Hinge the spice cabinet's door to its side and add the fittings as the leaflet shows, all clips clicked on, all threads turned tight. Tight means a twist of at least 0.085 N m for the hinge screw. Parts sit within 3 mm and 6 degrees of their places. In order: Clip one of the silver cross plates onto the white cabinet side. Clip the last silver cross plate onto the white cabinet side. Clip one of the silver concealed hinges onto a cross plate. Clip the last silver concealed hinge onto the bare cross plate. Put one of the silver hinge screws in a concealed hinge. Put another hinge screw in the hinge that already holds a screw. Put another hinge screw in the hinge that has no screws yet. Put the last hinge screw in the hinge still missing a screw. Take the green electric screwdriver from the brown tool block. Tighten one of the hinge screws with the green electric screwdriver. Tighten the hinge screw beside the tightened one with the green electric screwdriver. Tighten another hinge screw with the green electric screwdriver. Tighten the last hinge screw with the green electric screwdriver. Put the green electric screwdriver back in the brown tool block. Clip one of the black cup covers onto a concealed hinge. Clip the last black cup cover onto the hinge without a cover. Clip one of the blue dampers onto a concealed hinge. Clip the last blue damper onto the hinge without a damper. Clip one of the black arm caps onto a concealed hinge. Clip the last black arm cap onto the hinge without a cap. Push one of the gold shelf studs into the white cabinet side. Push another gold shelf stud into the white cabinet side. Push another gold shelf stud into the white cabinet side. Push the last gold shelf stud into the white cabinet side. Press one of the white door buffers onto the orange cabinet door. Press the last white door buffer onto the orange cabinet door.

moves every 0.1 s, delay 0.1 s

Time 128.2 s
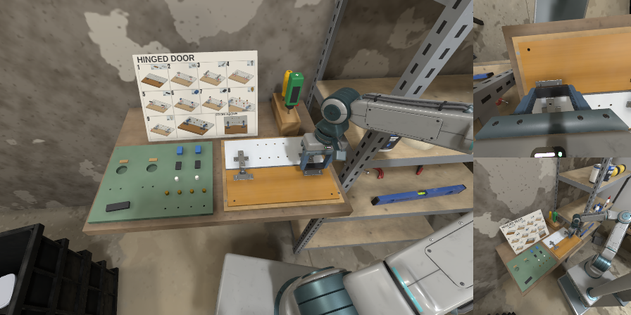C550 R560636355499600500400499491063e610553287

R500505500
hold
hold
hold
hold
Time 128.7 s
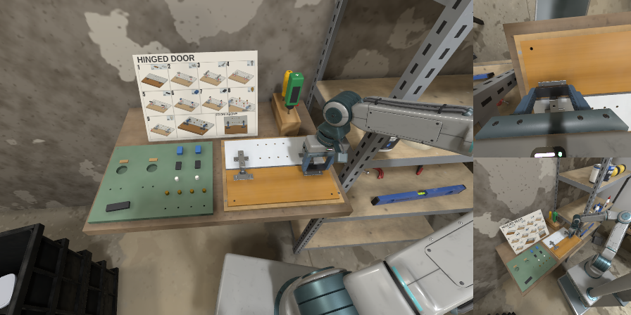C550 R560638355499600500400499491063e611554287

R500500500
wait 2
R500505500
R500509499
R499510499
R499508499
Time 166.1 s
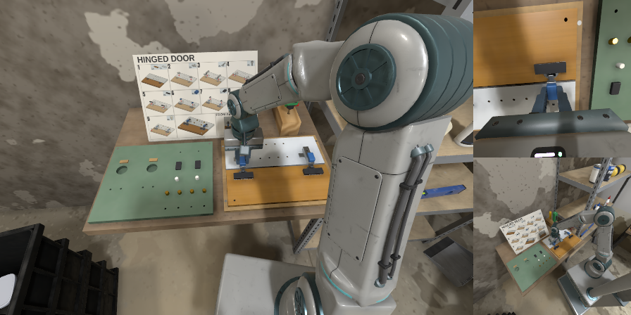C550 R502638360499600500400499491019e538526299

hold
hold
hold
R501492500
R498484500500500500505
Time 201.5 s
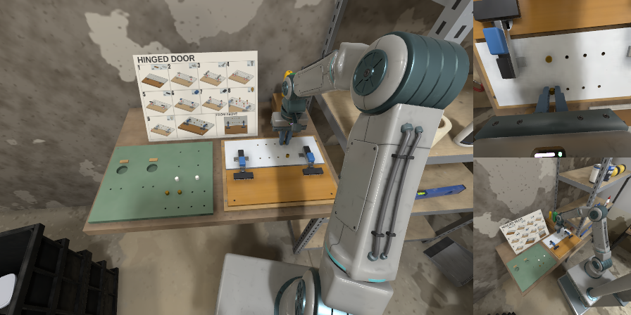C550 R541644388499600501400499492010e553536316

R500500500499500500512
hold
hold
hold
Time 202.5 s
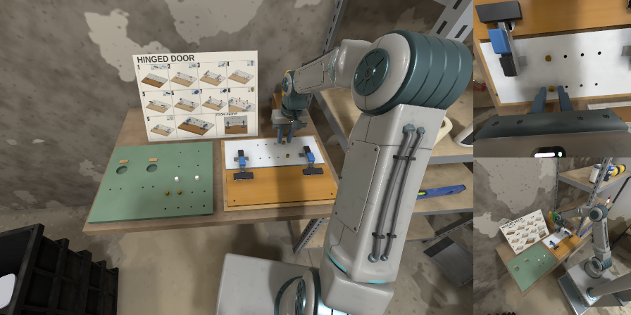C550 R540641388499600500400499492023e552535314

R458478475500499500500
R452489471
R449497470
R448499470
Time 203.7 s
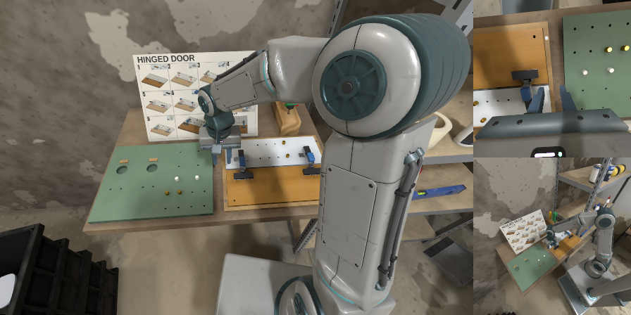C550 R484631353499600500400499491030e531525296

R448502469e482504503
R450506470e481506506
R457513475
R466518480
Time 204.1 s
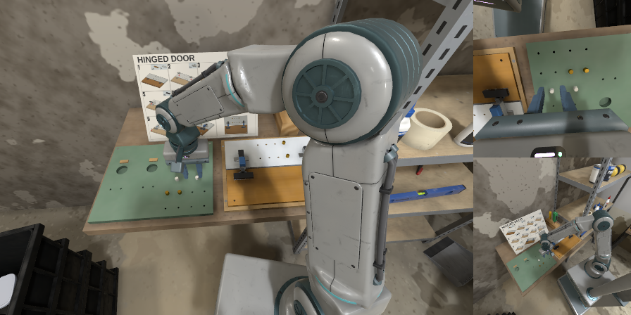C550 R463632341500600500400500491030e524526297

R480517489
R492512496
hold
R501502500
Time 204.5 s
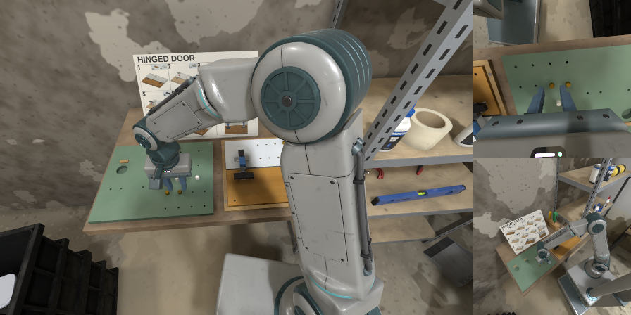C550 R454638335499600499400499491030e517529300

hold
hold
hold
R500506500
R500512500
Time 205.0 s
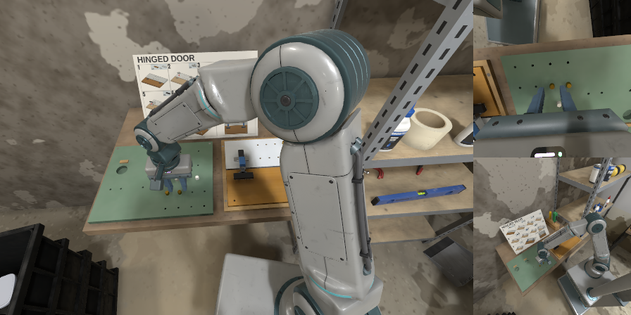C550 R454639335499600499400499491030e517530300

R500515500
R500512500
R501507499
hold
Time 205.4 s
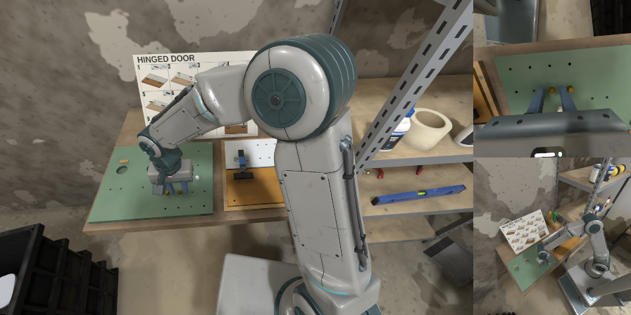C550 R454644335499600499400499491030e516531303

R500500500
R500500500501500500470
hold
hold
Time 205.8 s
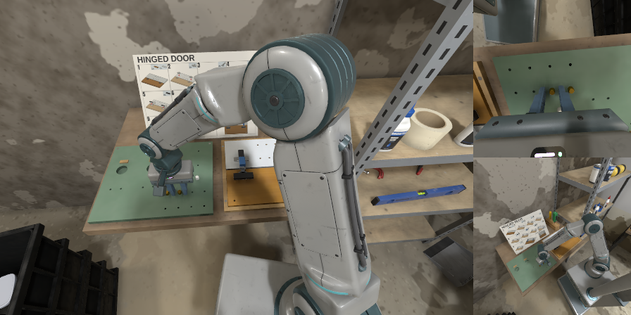C550 R454644335499600500400499491012e515531303

hold
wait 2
R500491501
R502482502
R510471508
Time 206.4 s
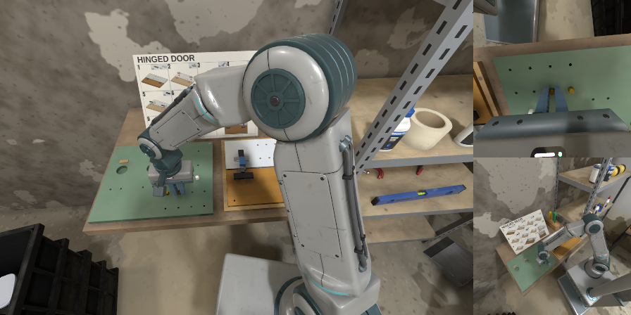C550 R454643335499600500400499491010e516531302

R520467515
R532473524
R539484530
R543494534
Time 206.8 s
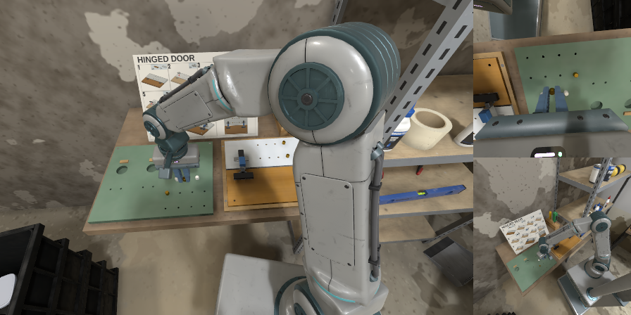C550 R461632341499600500400499491010e523527297

R544498535
R544500535
R544500535
R544501534
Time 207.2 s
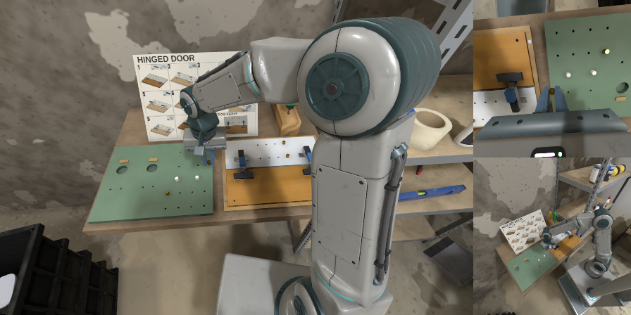C550 R478630355499600500400499491010e530526299

R544500534
R544500534
R544500535
R544503534
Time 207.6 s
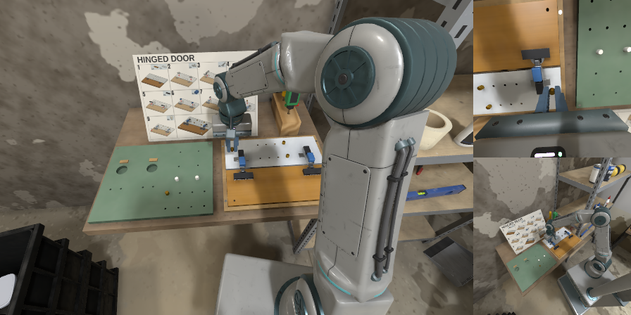C550 R496630369499600500400499491010e536528303

R542505533e518511519
R537509528
R529513522
R515513513
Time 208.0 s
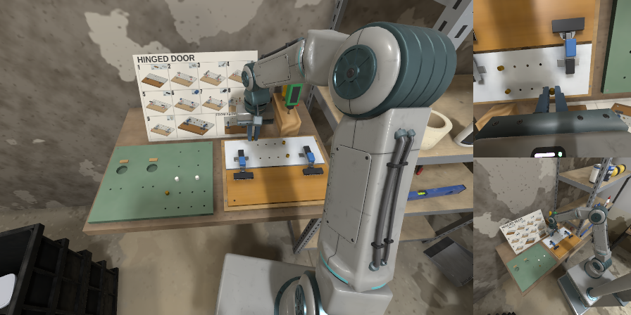C550 R513632382499600500400499491010e543532311

R506510505
hold
hold
hold
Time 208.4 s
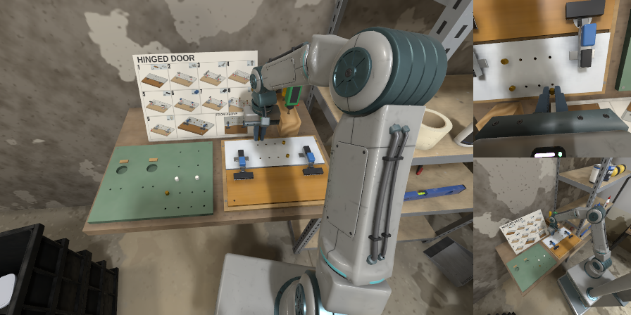C550 R517636386499600500400499491010e544534314

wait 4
R500506500
R499512500
R499514500
R500510500
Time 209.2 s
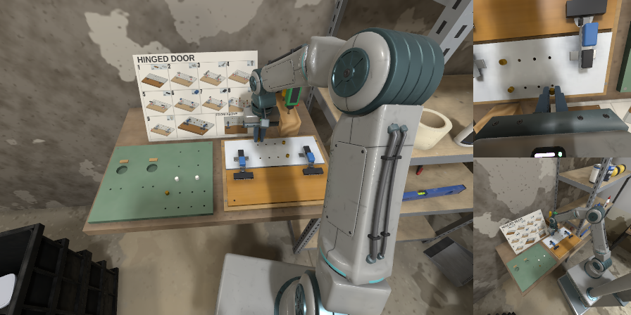C550 R517638386499600501400499491010e544535315

R500507500
R500505500
R500503500
hold
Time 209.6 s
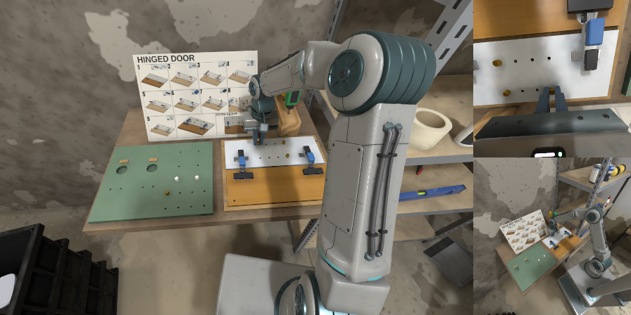C550 R516642386499600500400499491010e544536316

hold
hold
R500502500
R500504500
R500506500
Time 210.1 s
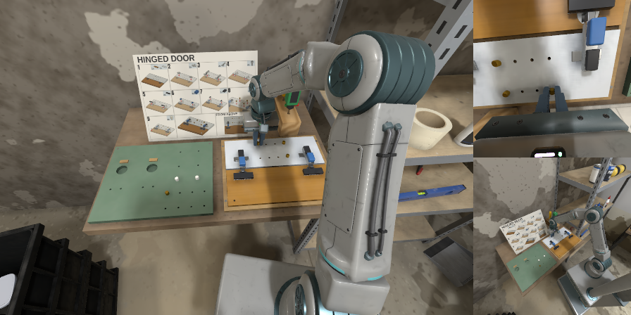C550 R517643386499600501400499491010e544536317

R500505500
R500504500
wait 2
R500502500
R500500500499500500512
hold
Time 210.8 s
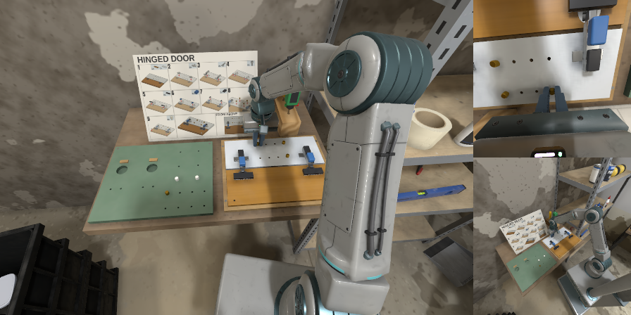C550 R517643386499600501400499491010e544536317

hold
hold
R500499500
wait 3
R500491500
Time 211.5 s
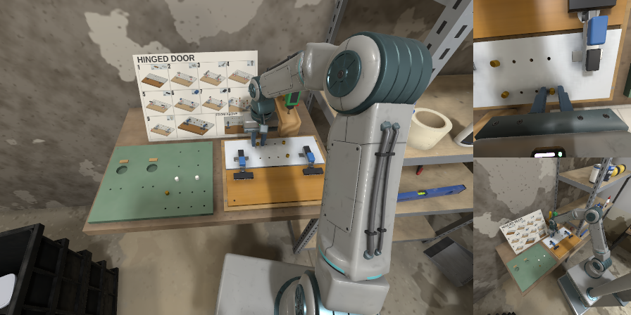C550 R517643386499600500400499491022e544537317

R498481498500500500508
R486471490
R473470480
R460477472
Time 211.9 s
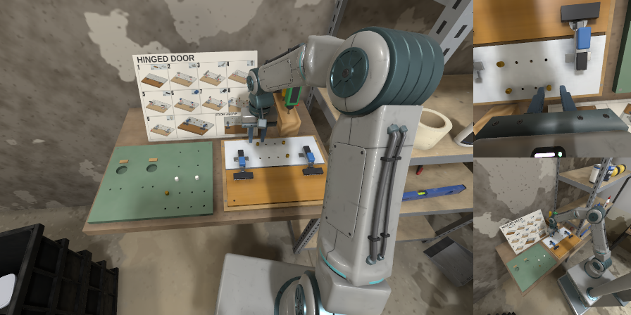C550 R513635383499600500400499491030e543534314

R454489468
R451497466
R451499466
R451500466
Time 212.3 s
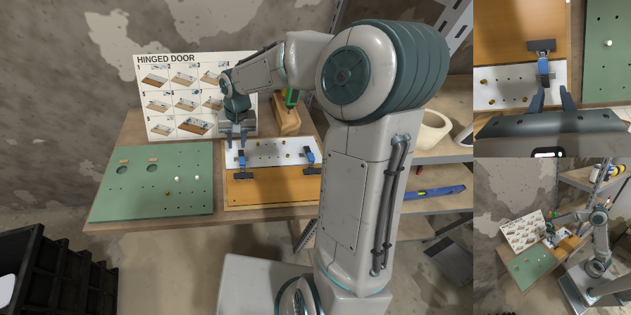C550 R495631370499600500400499491030e536529306

R452500466
R451500466
R451500466
R451500466
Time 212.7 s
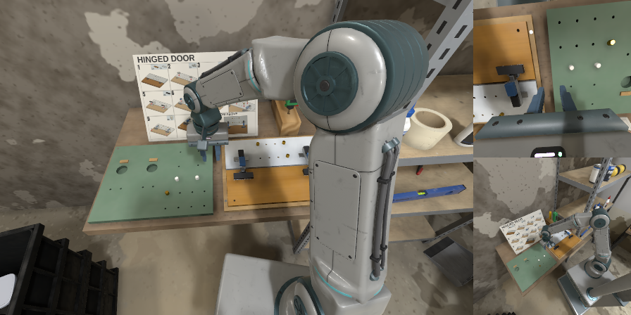C550 R478631358499600500400499491030e529528302

R451501466
R451502466
R453506467
R459512471
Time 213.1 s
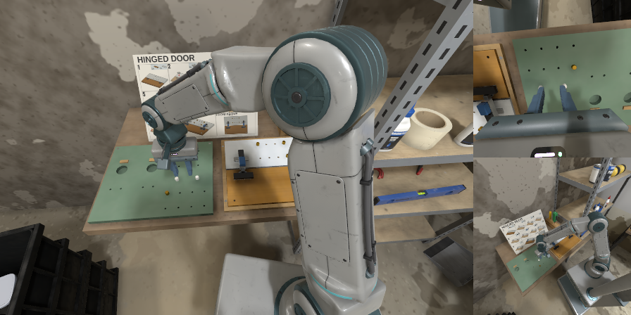C550 R455631342500600500400500491030e520529300

R468518477
R482517487
R493512496
R500505500
